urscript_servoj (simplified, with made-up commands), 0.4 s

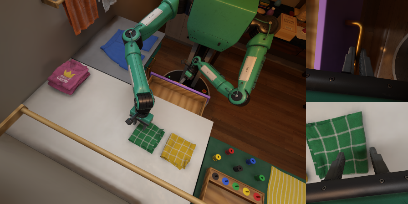R joints 78 21 -82 60 -108 79 45, 788 -154 853, 19 0 -98, -9 -100 -2, 50. L joints 57 9 -124 124 3 -91 36, 299 -56 704, 56 -29 -77, -81 0 -59, 10. Torso joints 598. Base. Camera 1068 -25 1664, -48 -13 -87, -42 91 9
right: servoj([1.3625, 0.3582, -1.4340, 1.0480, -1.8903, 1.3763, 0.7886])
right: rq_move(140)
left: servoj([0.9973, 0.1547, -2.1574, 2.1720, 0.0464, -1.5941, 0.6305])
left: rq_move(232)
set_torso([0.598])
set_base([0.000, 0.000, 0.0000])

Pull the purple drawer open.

right: servoj([1.3623, 0.3597, -1.4341, 1.0516, -1.8908, 1.3765, 0.7905])
left: servoj([0.9761, 0.1427, -2.1678, 2.1890, 0.0391, -1.6187, 0.6334])
left: rq_move(254)
set_base([0.000, 0.000, 0.0001])
